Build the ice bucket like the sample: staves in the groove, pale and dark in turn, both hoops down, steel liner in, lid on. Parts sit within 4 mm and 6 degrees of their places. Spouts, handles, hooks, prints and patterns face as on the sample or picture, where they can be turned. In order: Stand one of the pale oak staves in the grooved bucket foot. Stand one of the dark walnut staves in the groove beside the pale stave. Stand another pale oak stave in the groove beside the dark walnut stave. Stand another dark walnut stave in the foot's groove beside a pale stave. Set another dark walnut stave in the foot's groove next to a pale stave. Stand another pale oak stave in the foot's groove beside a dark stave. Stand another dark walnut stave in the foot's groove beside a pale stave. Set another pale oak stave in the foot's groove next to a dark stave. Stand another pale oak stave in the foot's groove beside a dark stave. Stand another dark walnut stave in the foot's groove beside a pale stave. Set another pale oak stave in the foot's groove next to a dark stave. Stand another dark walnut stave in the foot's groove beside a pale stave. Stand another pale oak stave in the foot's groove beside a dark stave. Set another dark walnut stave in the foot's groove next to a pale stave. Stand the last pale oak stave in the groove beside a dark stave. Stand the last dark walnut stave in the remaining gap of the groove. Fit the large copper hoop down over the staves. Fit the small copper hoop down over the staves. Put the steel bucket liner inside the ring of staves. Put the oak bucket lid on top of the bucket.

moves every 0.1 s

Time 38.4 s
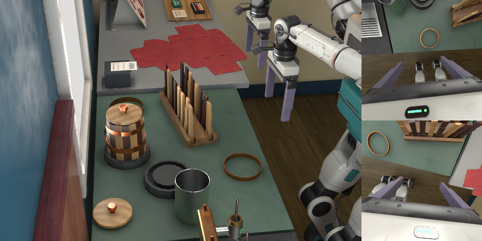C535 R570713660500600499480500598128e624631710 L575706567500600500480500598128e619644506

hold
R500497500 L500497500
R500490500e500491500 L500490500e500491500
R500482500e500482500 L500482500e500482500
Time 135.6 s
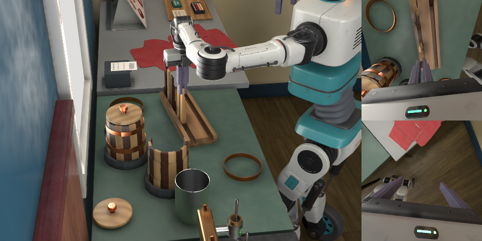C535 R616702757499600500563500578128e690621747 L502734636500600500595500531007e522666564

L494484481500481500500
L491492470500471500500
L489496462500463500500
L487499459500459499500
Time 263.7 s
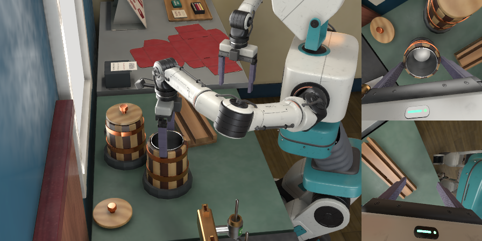C535 R552732640500600500588500452104e591645701 L489736563500600500516500599128e533670502

L500481501
L500488500
L500496500
hold
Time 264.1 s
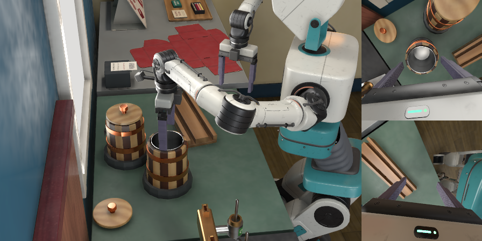C535 R552732640500600500588500452104e591645701 L489731563500600500516500599128e534668502

hold
hold
L500494500500500500460
L499488499500500500460
L494483494500500500460
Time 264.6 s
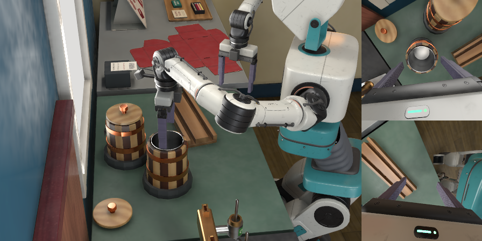C535 R552732640500600500588500452104e591645701 L489728563500600500516500599128e534667503

L486483487
L474494475500500500460
L463507466500500500460e497506500
L458514461499500500468e495507503
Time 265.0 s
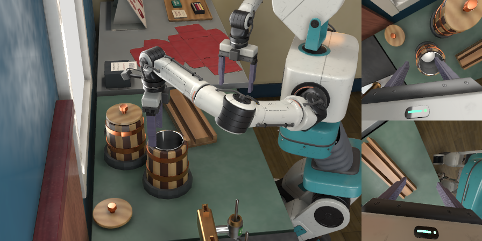C535 R552732640500600500588500452104e591645701 L478725553500600501516499599088e533668503

L458514461e492506507
L459515462
L459518463
L461526465
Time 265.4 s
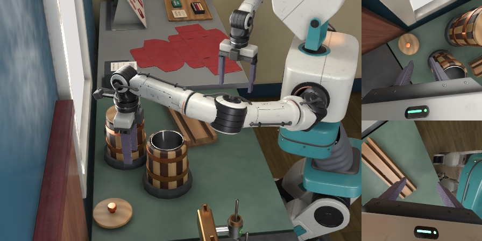C535 R552732640500600500588500452104e591645701 L460732537501600500516500599056e528672508

L465534469
L473543476
L480549482
L487548489
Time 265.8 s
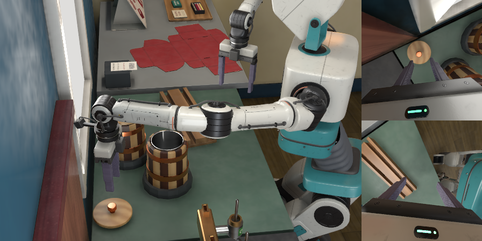C535 R552732640500600500588500452104e591645701 L448750525501600500516500599056e522683515

L493542496e496517504
L498529499
L499517500
L500508500
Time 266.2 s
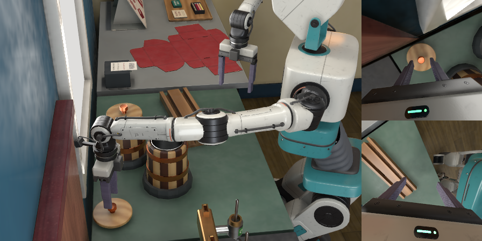C535 R552732640500600500588500452104e591645701 L446764524500600500516500599056e520688516

hold
hold
hold
L500504499
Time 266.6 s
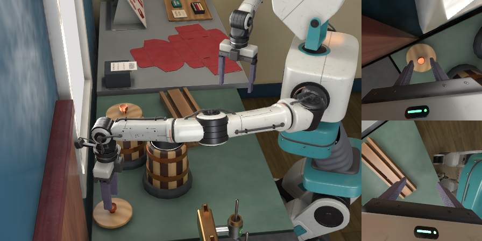C535 R552732640500600500588500452104e591645701 L446764524500600500516500599056e521688516

L500509498
L500515498
L500518499
L500516500
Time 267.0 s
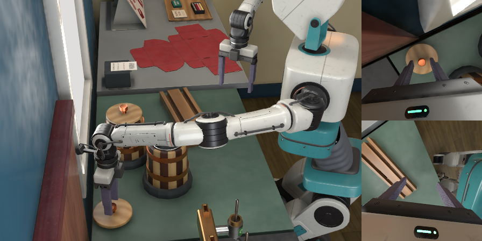C535 R552732640500600500588500452104e591645701 L446770524500600500516500599056e520691516

L500511500
L500506500
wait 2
L500500500500500500460
L500500500500500500460
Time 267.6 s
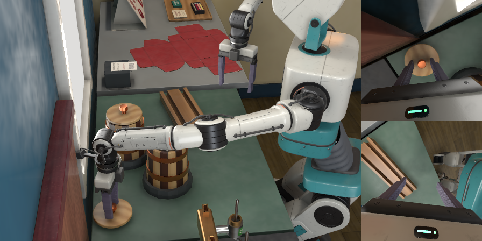C535 R552732640500600500588500452104e591645701 L446773524500600500516500599056e520693516

L500500500500500500460
hold
L500500500500500500460
L500500500500500500490
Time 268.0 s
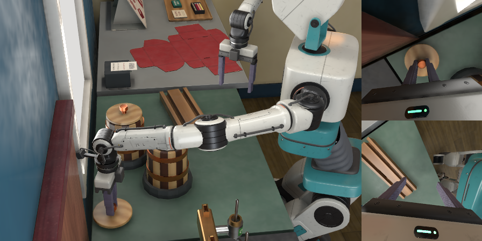C535 R552732640500600500588500452104e591645701 L446773524500600500516500599026e520693516

L500499500500500500490
L500494500500500500490
L500486500
L500473501
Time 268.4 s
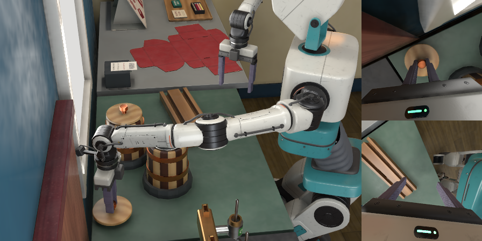C535 R552732640500600500588500452104e591645701 L446769524500600500516500599026e520692516

L501461501e501480499
L502450503e501475501
L503444507e503475502
L507444515e503475502
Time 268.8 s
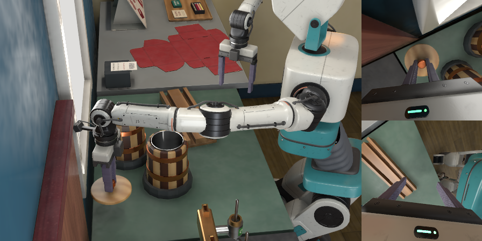C535 R552732640500600500588500452104e591645701 L447750525499600500516500599026e522682515

L510447523e505474503
L514455533e505476503
L519464541501500499500e506480501
L526471544e508482497
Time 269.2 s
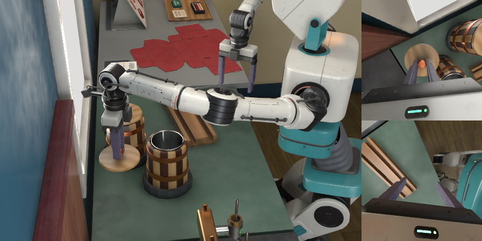C535 R552732640500600500588500452104e591645701 L455728541500600500516500599026e524671516

L532475543e509484494
L539478538e511486490
L544480533e513488486
L549482526e515490483
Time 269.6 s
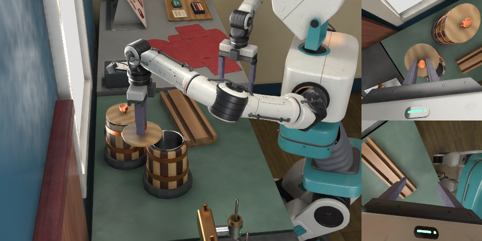C535 R552732640500600500588500452104e591645701 L473719557499600500516500599026e530665511

L551485521e515492483
L543498516
L530511511
L515516506
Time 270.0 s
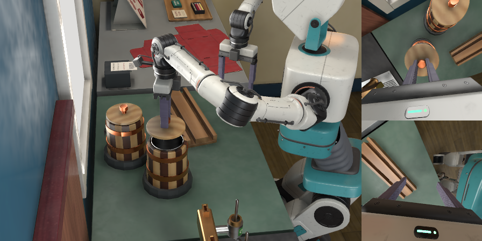C535 R552732640500600500588500452104e591645701 L489719563500600500516500599026e534663504

L505514502
L500508500
L500503500
hold
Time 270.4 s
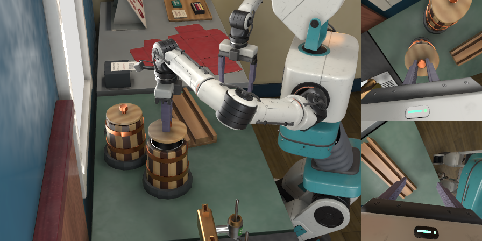C535 R552732640500600500588500452104e591645701 L490722563500600500516500599026e534665503

L500500500
hold
L499503500
L500507500
L500510500
